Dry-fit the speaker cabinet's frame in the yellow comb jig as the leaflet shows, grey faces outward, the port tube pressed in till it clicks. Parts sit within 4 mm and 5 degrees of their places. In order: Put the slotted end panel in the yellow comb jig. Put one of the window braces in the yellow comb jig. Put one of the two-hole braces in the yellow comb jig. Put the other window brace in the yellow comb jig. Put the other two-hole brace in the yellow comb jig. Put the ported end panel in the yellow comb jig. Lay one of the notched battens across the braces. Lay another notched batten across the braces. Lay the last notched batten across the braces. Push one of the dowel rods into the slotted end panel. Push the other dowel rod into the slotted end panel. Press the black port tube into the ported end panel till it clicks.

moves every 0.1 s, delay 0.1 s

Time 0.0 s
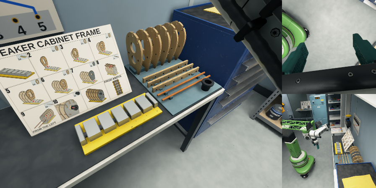C546 R593530297498600505536496593094e513489288 E485546

hold
R500498500
R500493500e500494500
R500487500e500487500
R500481500e500481500
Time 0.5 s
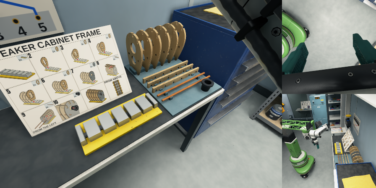C546 R593529297498600505536496593094e514490288 E485546

R500477500e500478500
R500472499e501476499
R500475499e501478499
R500480500e500481500
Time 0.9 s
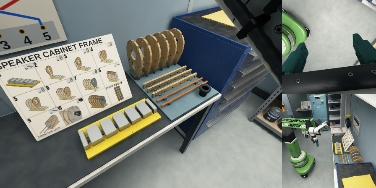C546 R593528297498600505536496593094e514490288 E485546

R500481500e500481500
R500481500e500481500
R500482500e500481500
R500481500e500481500
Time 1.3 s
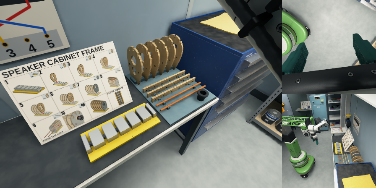C546 R593528297498600505536496593094e514489287 E485546

R500481500e500481500
R500480500e500481500
R500481500e500481500
R501481499e500481501
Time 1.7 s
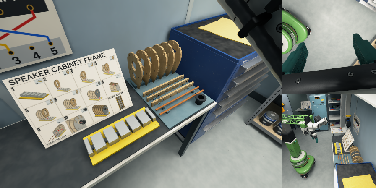C546 R593528297498600505536496593094e514489287 E485546

R500480499e500479501
R500478500e500478500
R500479500e500479500
R500483500e500481501
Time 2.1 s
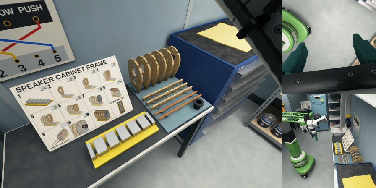C546 R593528297498600505536496593094e514490288 E485546

R500489500e499486501
Re499493500
hold
hold
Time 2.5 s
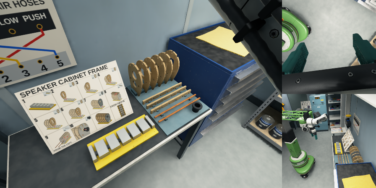C546 R593530297498600505536496593094e513489288 E485546

hold
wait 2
B501496505
B504488513
B507480520
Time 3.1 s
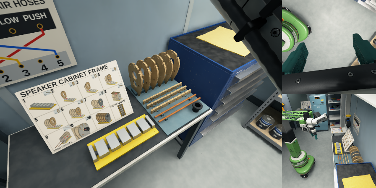C545 R593530297498600505536496593094e514489288 E485546

B510473529
B513466538
B515459544
B518453551
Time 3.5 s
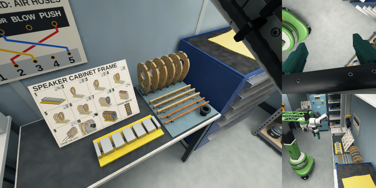C545 R593530297498600505536496593094e514489288 E485546

B520448557
B522443562
B524439566
B525437568
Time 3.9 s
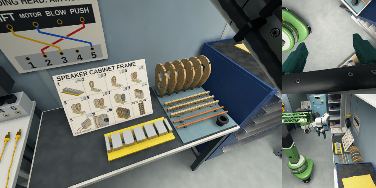C545 R593530297498600505536496593094e513489288 E485546

B525437570
B525436570
B525436569
B525439567
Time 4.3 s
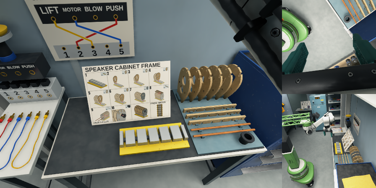C545 R593530297498600505536496593094e514489288 E485546

B523442564
B521445559
B519450554
B517456548
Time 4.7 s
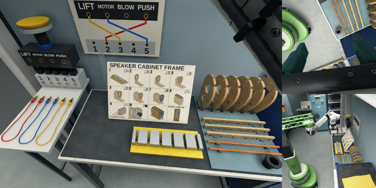C545 R593530297498600505536496593094e513489288 E485546

B514462541
B511469533
B508477525
B506485517
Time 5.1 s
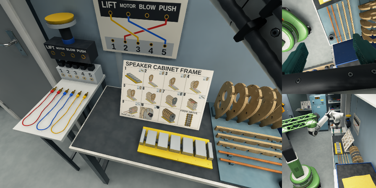C546 R593530297498600505536496593094e513489288 E485546

B503493508
hold
hold
hold
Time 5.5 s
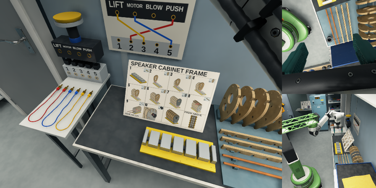C545 R593530297498600505536496593094e513489288 E485546

hold
hold
E494501
E473504
E443509
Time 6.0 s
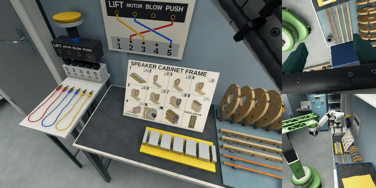C546 R592530297498600505535496593094e513489288 E485546

E415513
E404515
E414513
E443509
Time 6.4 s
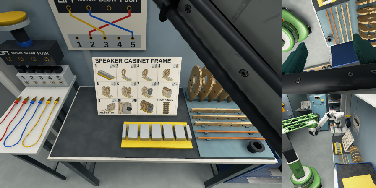C548 R568529323497600504506496600094e495488290 E467548

hold
hold
hold
hold
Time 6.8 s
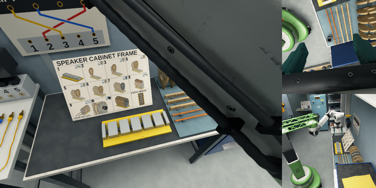C550 R548528335496600503486496599094e483488288 E456550

hold
hold
R505501504500499498460
R512504508499499495460
R522507516498497490460
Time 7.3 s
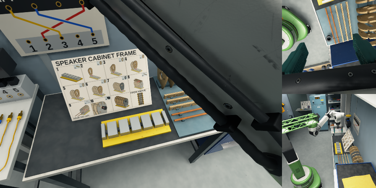C550 R549529336498600503485496599094e483488289 E456550

R532510524498496485500e506521524
R542513532498494480460e508527528
R550514537498493476460e510534531
R554513540497491473462e511543532
